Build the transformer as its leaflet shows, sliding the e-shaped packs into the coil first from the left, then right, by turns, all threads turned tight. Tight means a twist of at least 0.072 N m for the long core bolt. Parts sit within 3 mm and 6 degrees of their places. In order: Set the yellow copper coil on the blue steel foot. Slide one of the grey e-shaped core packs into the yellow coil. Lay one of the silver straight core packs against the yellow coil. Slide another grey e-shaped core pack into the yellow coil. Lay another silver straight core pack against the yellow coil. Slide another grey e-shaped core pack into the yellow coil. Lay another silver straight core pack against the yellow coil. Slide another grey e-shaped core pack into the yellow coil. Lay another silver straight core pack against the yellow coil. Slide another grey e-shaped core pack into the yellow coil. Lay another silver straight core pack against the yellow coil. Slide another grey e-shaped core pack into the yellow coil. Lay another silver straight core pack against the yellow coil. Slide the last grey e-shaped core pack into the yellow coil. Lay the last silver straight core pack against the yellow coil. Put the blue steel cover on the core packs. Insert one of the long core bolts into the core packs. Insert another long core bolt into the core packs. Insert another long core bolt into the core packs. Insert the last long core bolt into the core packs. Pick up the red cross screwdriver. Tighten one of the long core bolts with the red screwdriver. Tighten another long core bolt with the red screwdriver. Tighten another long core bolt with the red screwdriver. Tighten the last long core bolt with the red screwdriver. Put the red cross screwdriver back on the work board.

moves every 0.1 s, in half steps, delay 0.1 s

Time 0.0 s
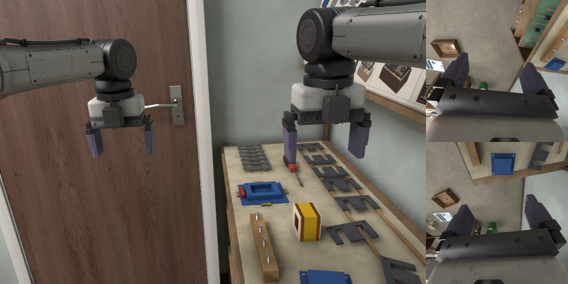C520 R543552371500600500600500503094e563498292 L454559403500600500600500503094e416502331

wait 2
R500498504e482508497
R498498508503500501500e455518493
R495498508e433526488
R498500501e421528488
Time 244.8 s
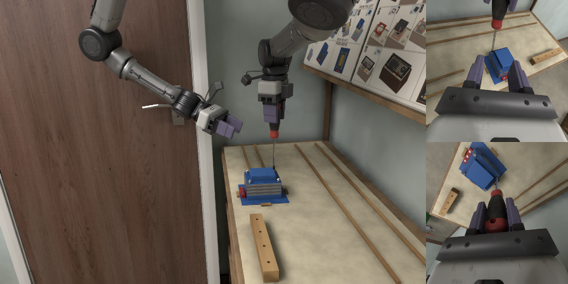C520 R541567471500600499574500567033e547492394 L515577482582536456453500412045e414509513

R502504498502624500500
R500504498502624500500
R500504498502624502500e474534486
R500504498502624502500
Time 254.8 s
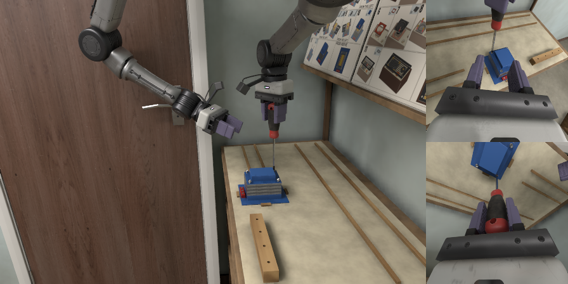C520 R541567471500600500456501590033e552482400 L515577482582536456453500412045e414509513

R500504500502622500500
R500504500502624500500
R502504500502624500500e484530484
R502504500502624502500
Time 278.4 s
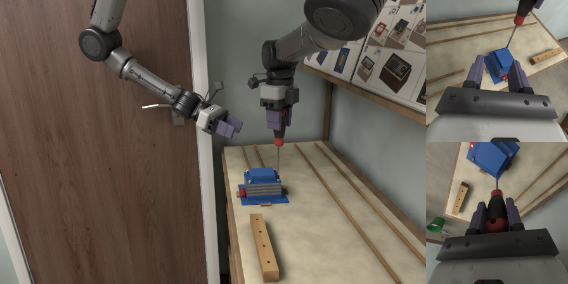C520 R541567454500600500584500554033e549496377 L515577482582536456453500412045e414509513

R500502500502622502500
R500502500502622502500
R500502500502622502500
R500502500502622500500e457538492
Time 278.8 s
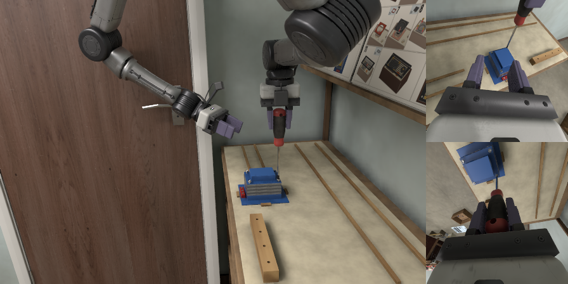C520 R541567454500600500595499470033e540505374 L515577482582536456453500412045e414509513

R500502500502622500500
R500502500502622502500
R500502500502620502500
R500502500502620500500e447534503
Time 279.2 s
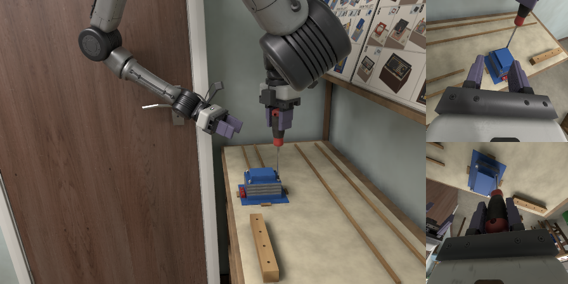C520 R541567454500600500538500407033e530513374 L515577482582536456453500412045e414509512

R498502500500620500500
R500502500500622500500
R500502500502622500500
R500502500502614502500e443524516
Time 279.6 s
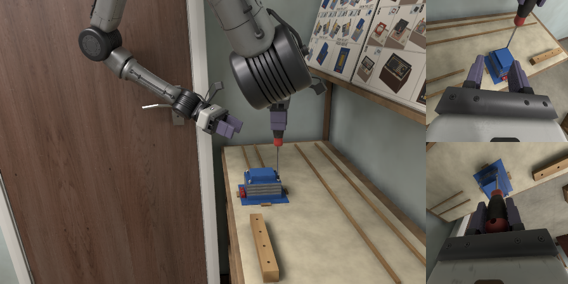C520 R541567454500600500453500412033e517520376 L515577482582536456453500412045e414509512

R500502500502572502500
R500502500500528500500
R498502500500504500500
hold
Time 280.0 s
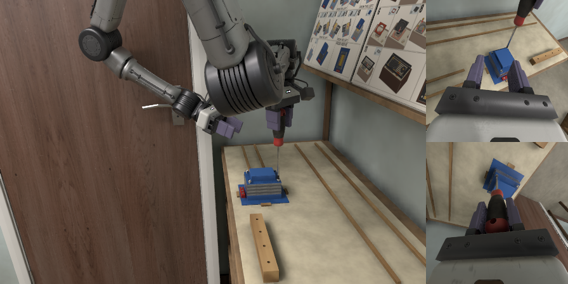C520 R541567454500600500420500440033e513521378 L515577482582536456453500412045e414509512

R500502500500496500500
R500500502500486500500
R500496502500470500500
R500496500500434500500
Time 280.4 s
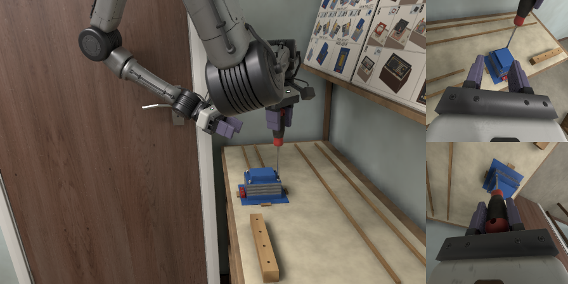C520 R541567454500600500426500433033e514521377 L515577482582536456453500412045e414509512

R500496500500402500500
R500498500500384500500e565470483
R500498500500382502500
R502498500500382502500
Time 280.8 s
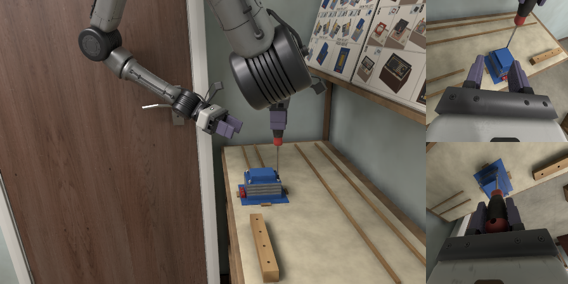C520 R541566454500600500494500400033e526515374 L515577482582536456453500412045e414509512

R500500500500382500500
R500500500500382500500e555462498
R500498500500382500500
R502498500500382502500
